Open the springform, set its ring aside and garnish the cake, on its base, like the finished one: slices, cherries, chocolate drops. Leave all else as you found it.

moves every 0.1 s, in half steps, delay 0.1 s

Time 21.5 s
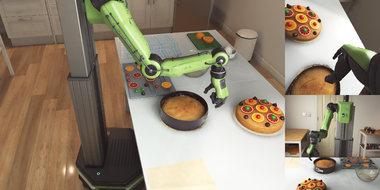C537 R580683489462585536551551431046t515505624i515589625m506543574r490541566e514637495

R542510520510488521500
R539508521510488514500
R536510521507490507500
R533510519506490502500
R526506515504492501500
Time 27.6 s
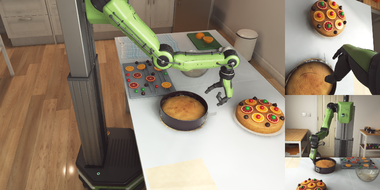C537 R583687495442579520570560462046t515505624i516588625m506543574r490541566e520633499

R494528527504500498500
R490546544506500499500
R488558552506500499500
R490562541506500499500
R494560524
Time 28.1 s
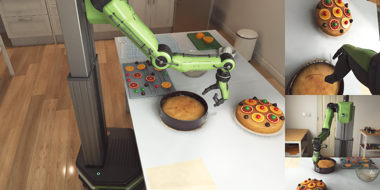C537 R581697505443579523571561465046t515505624i516588625m506543574r490541566e517636504

R499552509
R502544501
R505530496
R508516491
R510506485498500499500
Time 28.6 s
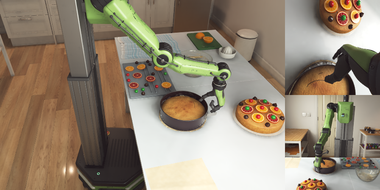C537 R581708506443579524571562465046t515505624i516588625m506543574r490541566e521633504

R509502482
R507500478497500501500i499501500
R506500476
R506498473497500501500
R501500472497500501500
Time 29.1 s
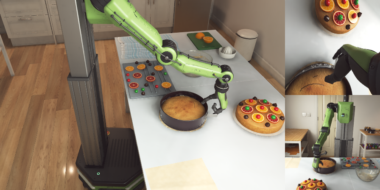C537 R583709501443579522571561464046t515505624i515589626m506543574r490541566e525628502

R496500473497500501500
R494500477497500501500
R495500485
hold
hold
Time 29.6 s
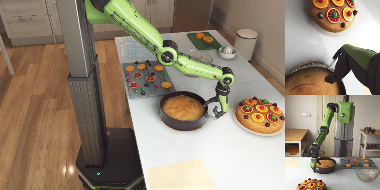C537 R582709496443579521570561463046t515505624i515589626m506543574r490541566e524628500

hold
R498496499
R498492499
R500486500
R500478500
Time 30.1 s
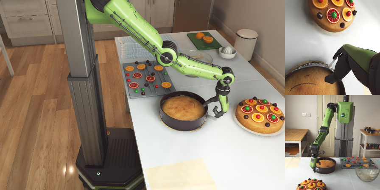C537 R582707495443579520570560463046t515505624i515589626m506543574r490541566e523630500

R500462500
R499446502500500500500
R499430502
R499426502499500502500
R500438500
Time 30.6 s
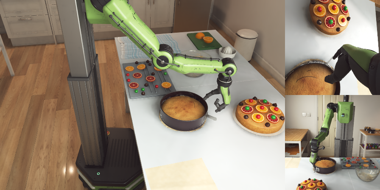C537 R582693495443580520571560462046t515505624i515589626m506543574r490541566e519633499

R500458500
R500478500
hold
hold
hold
Rt500499500i501501500m500500501
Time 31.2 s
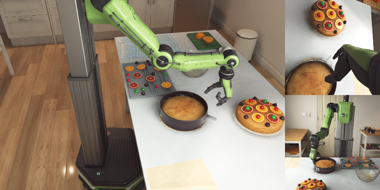C537 R582687495442579520570560462046t515505624i515589626m506543574r490541566e519633499

Rt500496501i502505501m500501512r500499505
Rt500490500i504509500m499511532r499500524
Rt500486499i505510500m498540547r498527550
Rt500487498i504511498m498559537r498554550
Rm499551517r498563528
Ri501504499m500523502r499542505
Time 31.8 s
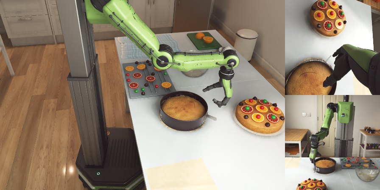C537 R582687495442579520570560462092t515489623i520603625m504590626r488577622e519633499

Rm500509499r500519498
hold
Rr500502499
Rt500508501i500494501m500496500r500497499
R498490492498504496500t500517501i500485501m500488500r500489500
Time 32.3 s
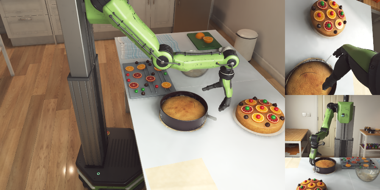C537 R582687495442579520570560462096t515489623i521604625m504605625r488605622e519633499

R493478481495510492500t500516501i500485501m500488500r500488500
R487460465490516489500t500513500i500488500m500488500r500488500
R483446453488522485500t500514500i500488500m500488500r500488500
R481438445488524482500t500513500i500489500m500488500r500488500
R479434441486526481500t500507500i500490500m500488500r500488500
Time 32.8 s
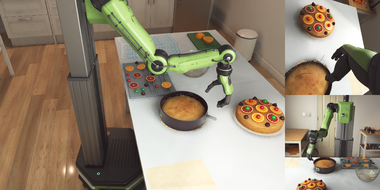C537 R579676486455587521569549447054t515514624i521581626m504585625r488585622e512638493

R479432441486526481500t500503500i500495500m500495500r500495500
R479432441485526479500t500502500m500495500r500495500
R478434443485524479500t500504500i500497500m500499500
R478434443485524479500t500501500i500499500m500498500
R481434442485522479500t500504500i500497500m500498500
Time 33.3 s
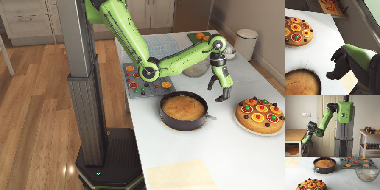C537 R575659471477596516562527427043t515519624i521575626m504577625r488577622e504640481

R481434442484522477500t500499500i500501500m500499500
R478434443484520477500
R478434443482520476500
R478434443482518476500
R478434443480518475500
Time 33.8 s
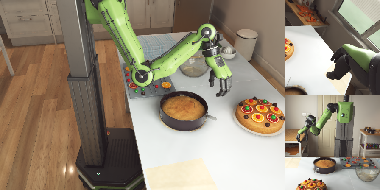C537 R570642455501600503551503414043t515518624i521576626m504576625r488577622e497636467

R478434443479516474500
R478434443479514474500
R479434444476510475500
R479436444475506476500
R481440449474502478500
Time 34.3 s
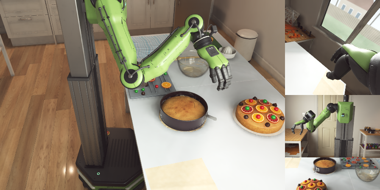C537 R566625440523596482538474411043t515518624i521576626m504576625r488577622e487628451

R482446455474498481500
R487460465477496487500
R491474477483496494500
R496488488
hold
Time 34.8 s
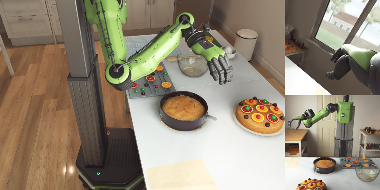C537 R563615431533588467537456418043t515518624i521576626m504576625r488577622e478619440

R500500500500500500500
hold
hold
B496500505
B487500513
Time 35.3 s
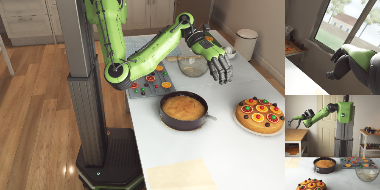C537 R563615431533588467537456418043t515518624i521576626m504576625r488577622e477618440

B477499525
R495496504 B467499536
B458498545
B449498552
B442497561
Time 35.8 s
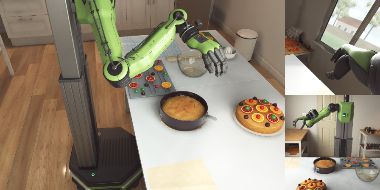C537 R560615448537589472548456424043t515518624i521576626m504576625r488577622e474619445

B437496567
R497498500 B433496572
R500500503500498500500 B430495573
R500500500 B428495575
B429495575
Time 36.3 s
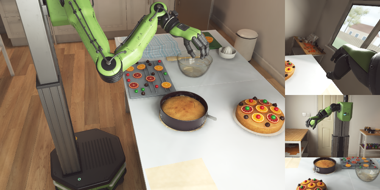C537 R548615478543588483566456439043t515518624i521576626m504576625r488577622e466619453

B430495573
B433495570
B438496565
B445496557
R502502499500500500500 B452497550
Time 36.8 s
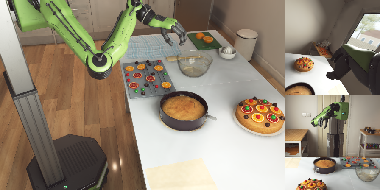C537 R530615503546588494579455458043t515518624i521576626m504576625r488577622e457619458

B460498541
B469498531
B479499522
B489499510
R504502501
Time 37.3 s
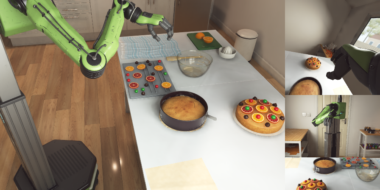C537 R520615511547588498583455466043t515518624i521576626m504576625r488577622e451619459

hold
hold
hold
hold
hold
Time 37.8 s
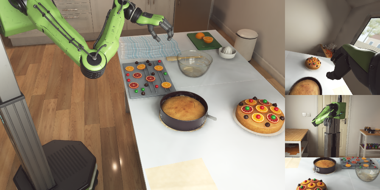C537 R520615511547588498583455466043t515518624i521576626m504576625r488577622e452618459

hold
hold
hold
hold
B500500500
R500504500
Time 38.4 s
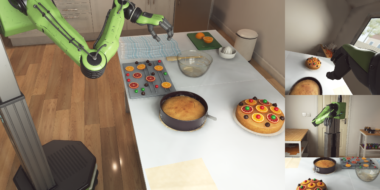C537 R520615511547588498583455466043t515518624i521576626m504576625r488577622e452618459

R500512500e500512500
R500522500e500524500
R500530500e502534501
R500536500e500538502
R500544500e500542498
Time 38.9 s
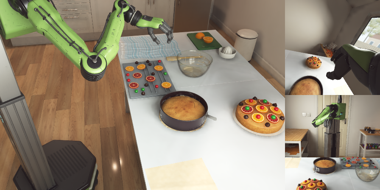C537 R520621511547588498583455466043t515518624i521576626m504576625r488577622e452624459

R500552500e497544497
R500550500e498546499
R499546502e500546500
R499546502e500546500
R500546502e500546500
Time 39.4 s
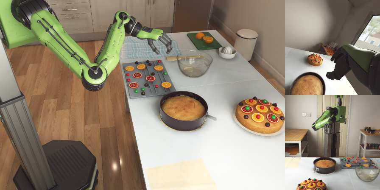C537 R520633511547588499583456466043t515518624i521576626m504576625r488577622e451636458

R500544500e500544500
R500544500e500544500
R498544500e500544500
R500542502e500544502
R500544502e500544500
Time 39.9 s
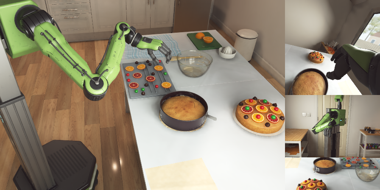C537 R520645511547588499583456466043t515518624i521576626m504576625r488577622e451648458

R500544502e500544500
R498546500e500544500
R498544500e500544500
R500544500e500544500
R500544502e500544500
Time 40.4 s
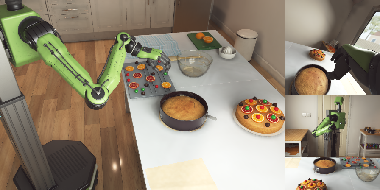C537 R520657511547588499583456466043t515518624i521576626m504576625r488577622e451660458

R500542502e500544502
R500542500e500544500
R500542500e500544500
R498544500e500544500
R498546500e500544500
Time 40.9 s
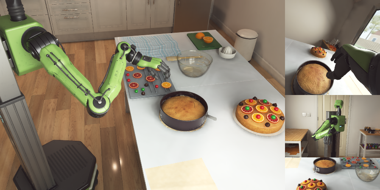C537 R520668511547588499583456466043t515518624i521576626m504576625r488577622e451671458

R500546502e500544500
R500544502e500544500
R500542500e500544500
R500544500e500544500
R500544500e500544500
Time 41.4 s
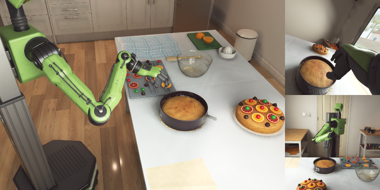C537 R520680511547588499583456466043t515518624i521576626m504576625r488577622e451683458

R500542502e500544502
R498536500e503542503
R498526500e505538505
R500516500e503526503
R500508500e500512502
